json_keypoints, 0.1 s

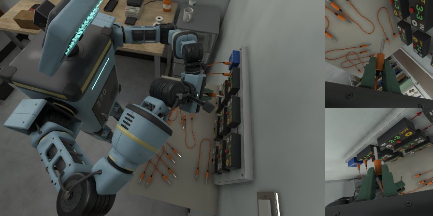R 542 -36 439, 62 51 -60, 1 -76 -64, 13. L 507 35 281, 23 -53 -81, 65 -54 54, 13. Base. Camera 449 -366 896, -10 46 -88, 98 22 0
{"right": {"points": [467.3, -97.7, 510.1, 541.6, -24.0, 449.2, 542.0, -48.9, 428.2]}, "left": {"points": [479.7, 99.0, 378.3, 517.9, 26.2, 289.4, 496.7, 43.8, 271.9]}, "base": [0.0, 0.0, 0.000]}

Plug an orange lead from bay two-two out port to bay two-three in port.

{"right": {"points": [463.3, -92.0, 479.1, 537.7, -20.4, 417.2, 537.9, -35.1, 403.6]}, "left": {"points": [472.4, 112.3, 385.0, 516.7, 46.4, 294.5, 505.8, 58.7, 282.5]}, "base": [0.1, 0.0, 0.000]}
